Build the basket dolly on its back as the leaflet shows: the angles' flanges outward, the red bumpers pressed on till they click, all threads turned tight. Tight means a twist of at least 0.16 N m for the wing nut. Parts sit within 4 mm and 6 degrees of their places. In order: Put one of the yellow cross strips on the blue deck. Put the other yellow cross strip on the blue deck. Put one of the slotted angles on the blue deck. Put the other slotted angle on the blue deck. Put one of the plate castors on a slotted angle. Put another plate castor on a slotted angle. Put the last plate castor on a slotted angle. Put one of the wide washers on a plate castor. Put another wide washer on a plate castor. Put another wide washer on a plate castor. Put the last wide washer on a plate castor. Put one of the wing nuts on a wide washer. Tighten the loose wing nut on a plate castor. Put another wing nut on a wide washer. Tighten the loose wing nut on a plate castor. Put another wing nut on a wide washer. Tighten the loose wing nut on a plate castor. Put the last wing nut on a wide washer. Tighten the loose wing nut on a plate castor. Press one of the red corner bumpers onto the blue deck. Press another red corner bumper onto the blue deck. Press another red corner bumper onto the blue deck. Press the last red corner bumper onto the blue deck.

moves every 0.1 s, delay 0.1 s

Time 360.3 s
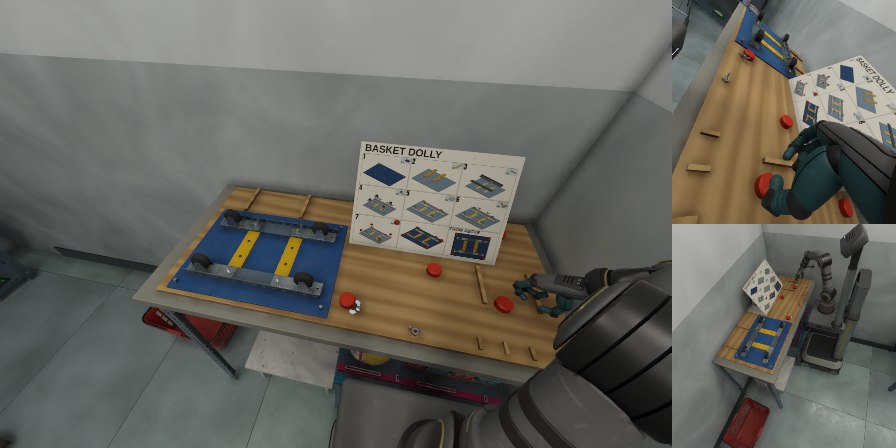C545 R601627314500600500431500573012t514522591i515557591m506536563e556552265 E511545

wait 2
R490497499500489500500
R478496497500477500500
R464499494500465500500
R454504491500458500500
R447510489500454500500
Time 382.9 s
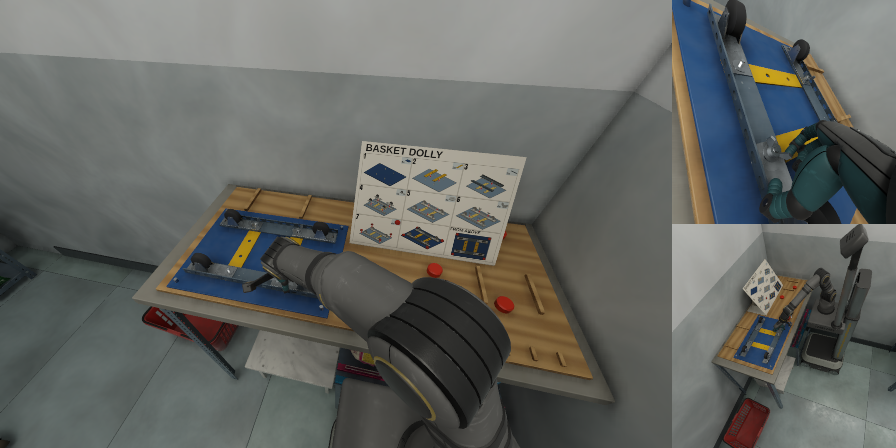C545 R465645338504599489471512595019t514518590i514563592m505537562e519556268 E511545

R491499484
R486498489i500496499
R489491499
R493486507
R492487511i500497499
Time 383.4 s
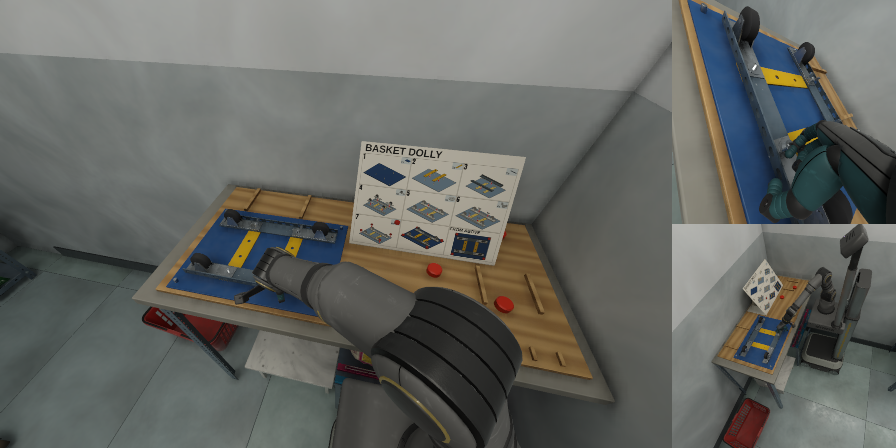C545 R463644333504599488471512595018t514518590i514561591m505537562e519555266 E511545

R490495512i500499500
R491506512i500501500
R495513511
R503511511
R510505510
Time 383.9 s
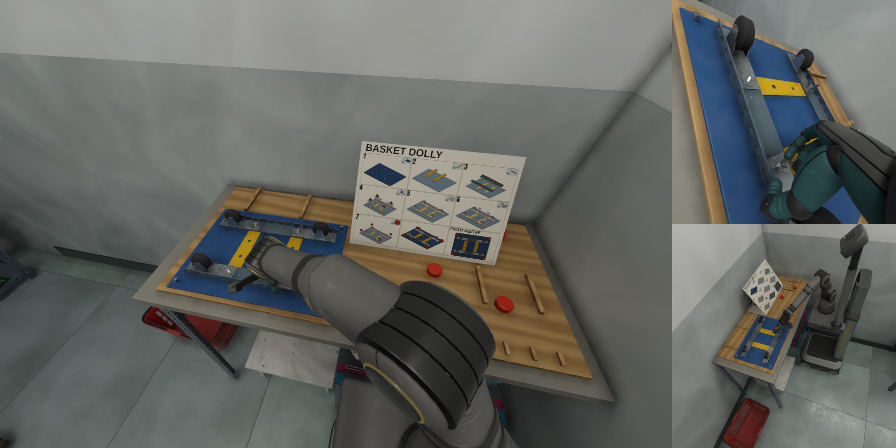C545 R459643338504599488471512595017t514518590i514560591m505537562e516558269 E511545

R515501506
R518500501
R518500494
R515499488i499500501
R507499482
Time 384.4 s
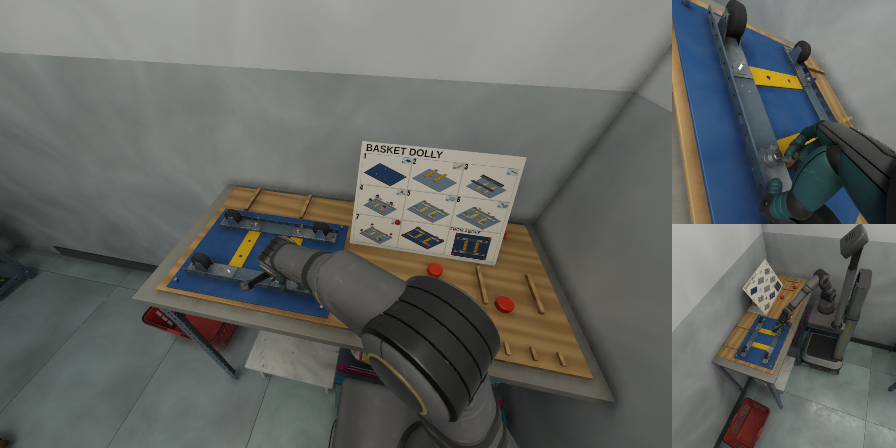C545 R464645340504599489471512595018t514518590i514562591m505537562e518557269 E511545

R500499481
R492500484i500497499
R486499489
R487499494i500496499
R492499497
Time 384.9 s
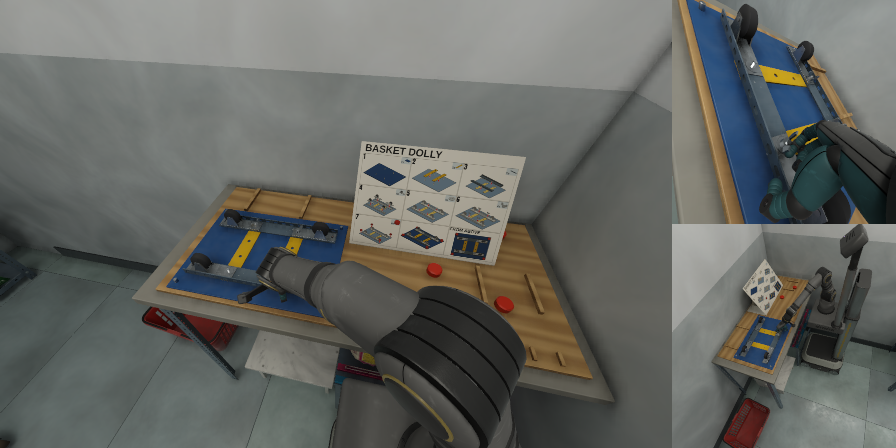C545 R464645333504599489471512595019t514518590i513562592m505537562e519555266 E511545

hold
Ri501496499
hold
R497498499t500502500i501495499
R496491502t500504500i501494499
R495485508500497500500i501494500
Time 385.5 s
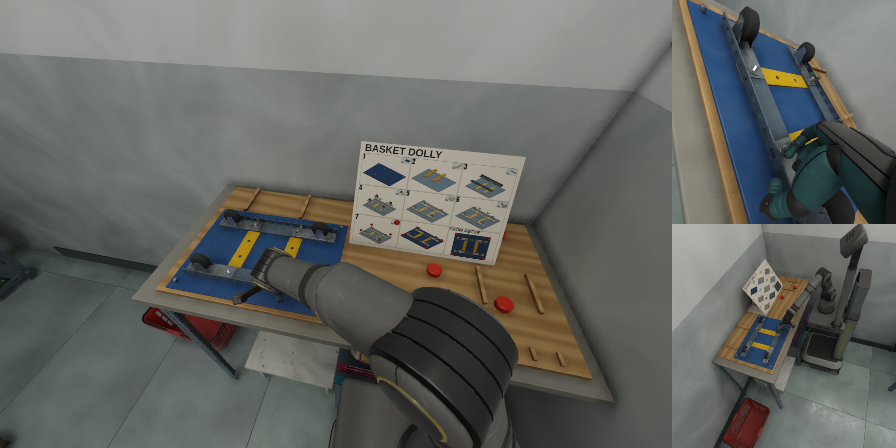C545 R462645333504599488472512595017t514519590i514561592m505537562e518555266 E511545

R494487520500487500500t500503500
R496494530500479500500t500500499i500498499
R499503526500482500500t500503499i500496498m501500497
R501509514500490501500t501504499i501496498
R501511504t500499501i500500501m500500501
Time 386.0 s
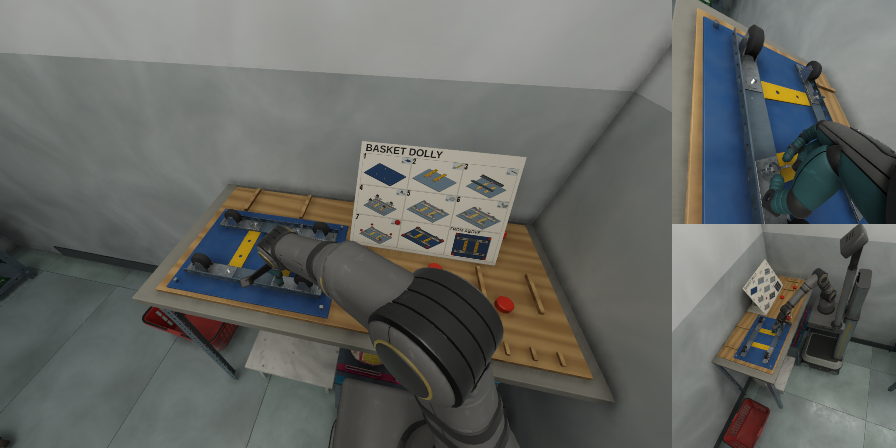C545 R460642341506599489454513588009t514523590i515554590m505536561e519557272 E511545

R501510501500503501500t500499501i499503502m500500502
R501506500500521500500i499503501
R501503499500541500500m500500501
R501500499501555500500
R501498500501560500500
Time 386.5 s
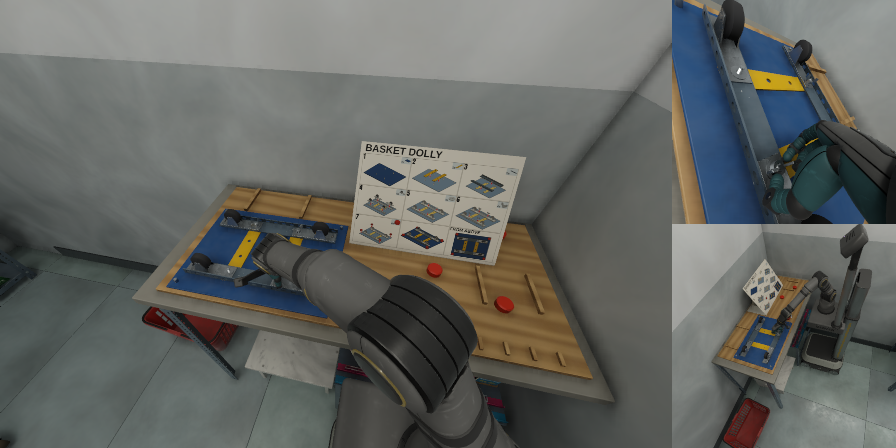C545 R460646342502599487481513597010t514523591i514556592m505536562e514559271 E511545

R502498500501561499500
R502498500501560499500
R502498501501554499500t504500500
R502499501501545500500t505500499e475527507
R503499500500529500500t506501499i499499499
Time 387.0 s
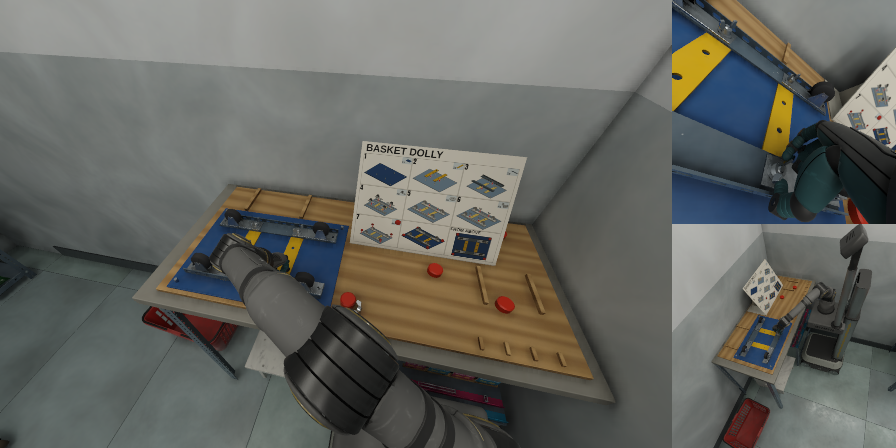C545 R460645342493599491563512576011t507523591i516556592m505536562e500569269 E511545

Rt510501499
Rt513501499
Rt515501499i497500499
Rt516501499
R504498499499501500500t517501499i496500500
R504498499499491500500t518501499
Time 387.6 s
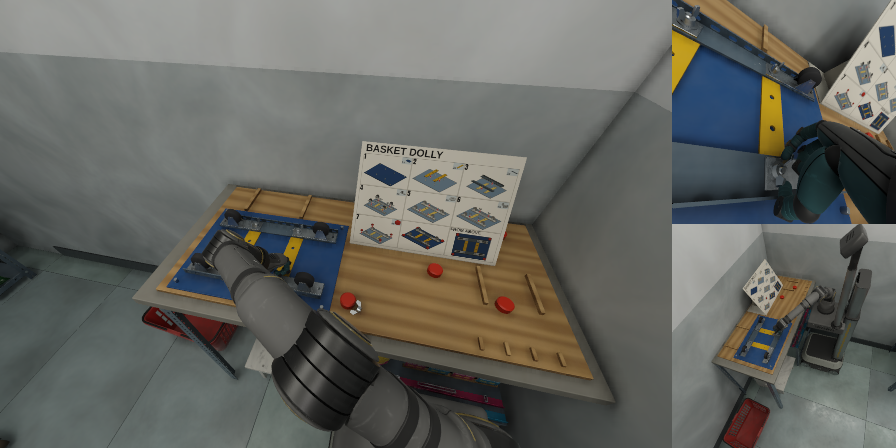C545 R460646342491599492575512566010t504524590i517556592m505536562e496573270 E511545

R504498499499478500500t519501499i495500500
R504498498500469500500t520502498
R504495498500469500500i496500499
R505484498500481499500t517503497i496500499
R507471497500496499500t516503496
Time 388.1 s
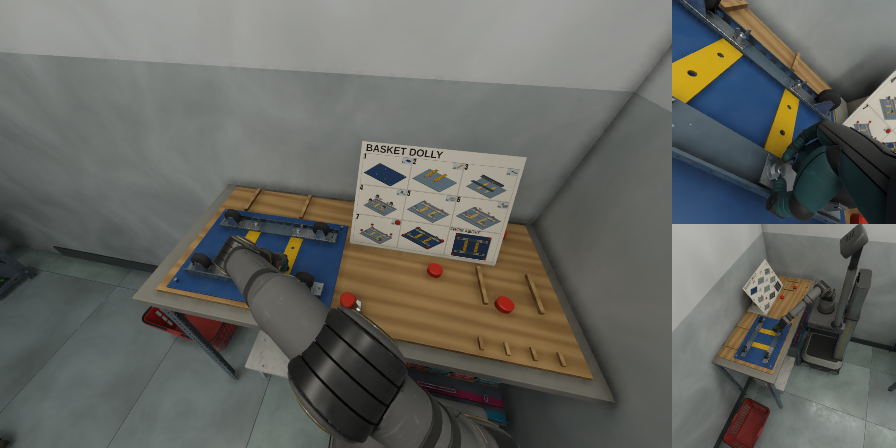C545 R460645342495599490545512589011t511523591i515556592m505536562e501567267 E511545

R517459492501513499500t515503496
R530454486502525499500t514504495i497496497
R542466478503531498500t497500501i499498499
R550479475503533497500t490498503i500499500
R559488474502534497500t490498503
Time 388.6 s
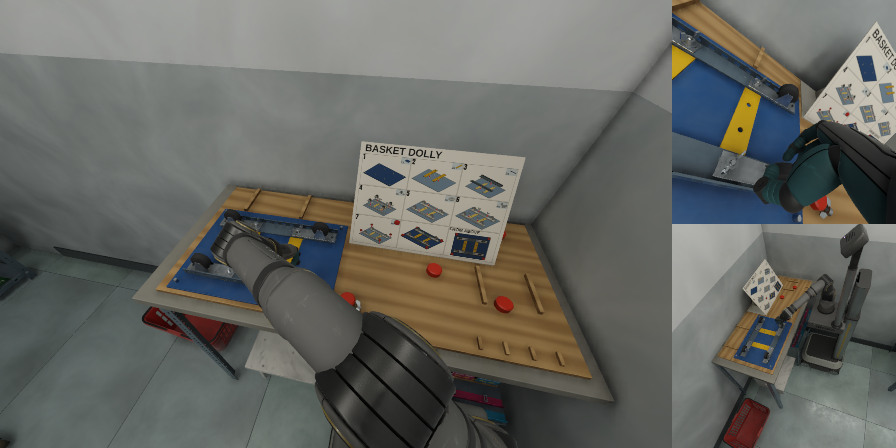C545 R470631336495600494566508575009t523525588i514556592m505536562e508560263 E511545

R564494474502533497500
R566499476501532497500
R566503479501531496500
R561507484500529496500
R553512488500527497500
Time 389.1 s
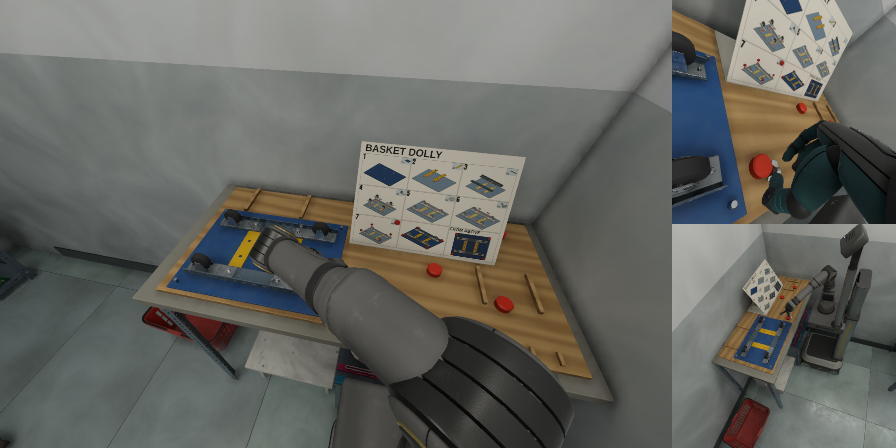C545 R498629326497600500594503534010t515523590i514556592m505536562e521553258 E511545

R536518493500520498500
R520520497500512498500
R507516499
R503508500
hold
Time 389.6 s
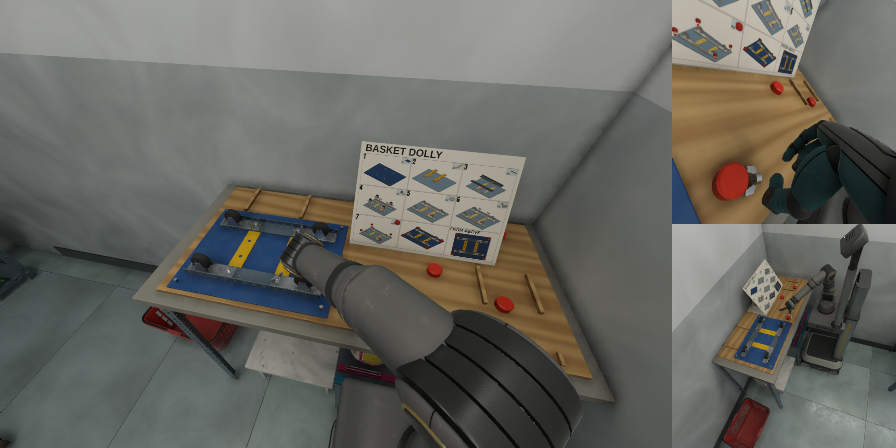C545 R510636323501600500599499511010t515523590i514556592m505536562e523553259 E511545

hold
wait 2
Rt511505502i500504502m500501503
Rt529518500i498529507m499509527
Rt538534491i501552499m497545543
Rt530545479i507553489m498583524
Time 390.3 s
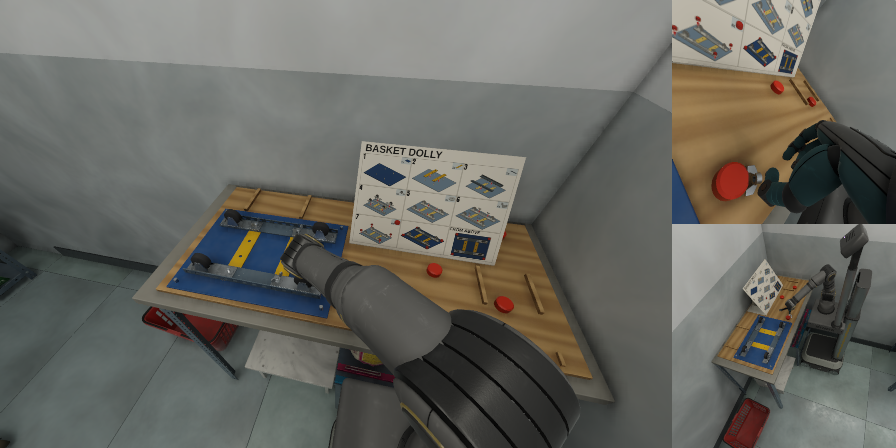C545 R510636323501600500599499511010t527528593i513564596m505537570e522553259 E511545

Rt507547471i507532486m500582495
Rt492535476i507511492
Rt489520486i504507494m501510493
Rt494505497i500496504m500494505
Rt497489507i493470519m499462517
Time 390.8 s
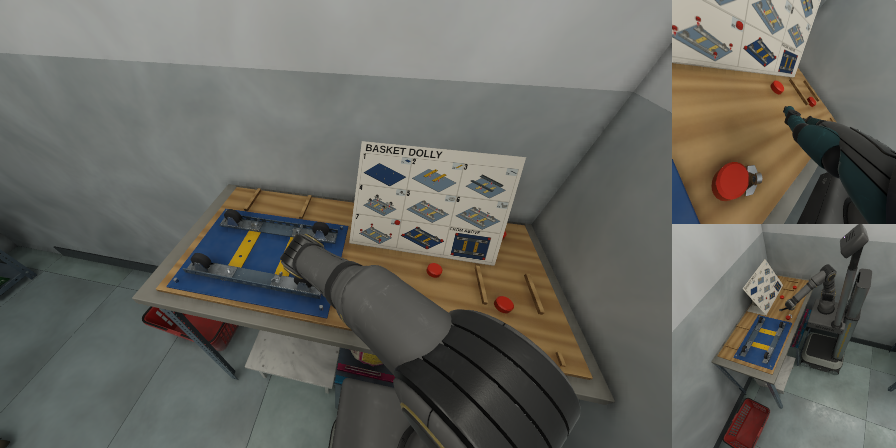C545 R510636323501600500599499511023t550585562i521617585m504625589e522553259 E511545

Rt492475512i492441524m500427500
Rt483465508i496435512m502425469
Rt475463498i499457501m502453461
Rt480473496i500480498
Rt488485496i500494499
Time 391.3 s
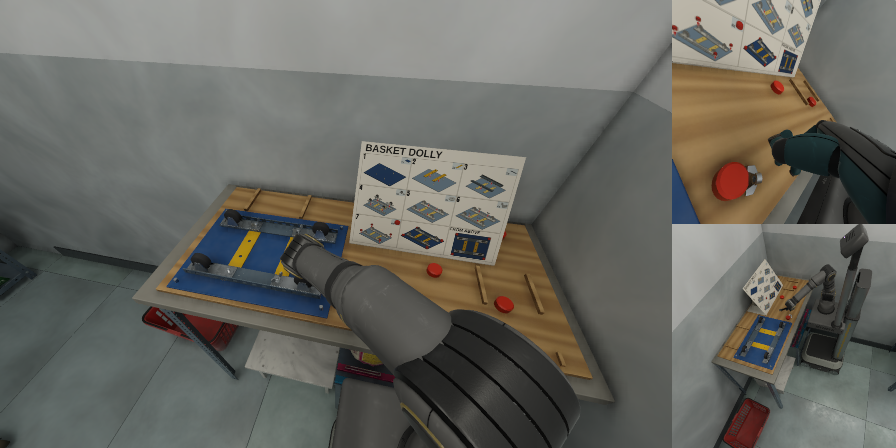C545 R510636323501600500599499511000t532554572i514550607m505539575e522553259 E511545

Rt494493499i500497499m500499494
R500501501t497497499
R499509501t498498499i500496499e490504499
R497517501500501501500
R496521501
